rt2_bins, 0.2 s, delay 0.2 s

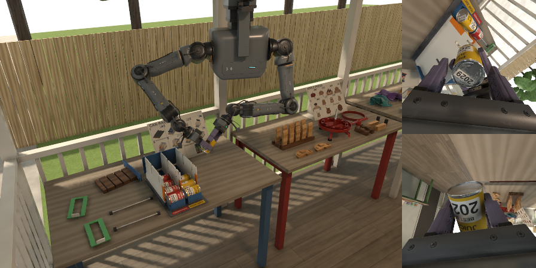R 307 -232 1072, 6 75 -66, -94 -18 -29, 53. L 294 -209 1103, 34 -64 -69, 74 -27 61, 74. Base. Camera 1746 -396 1872, -89 8 -44, 11 99 -4

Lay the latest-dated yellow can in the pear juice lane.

0 127 117 123 119 129 129 140 126 134 134 128 128 128 53 128 128 128
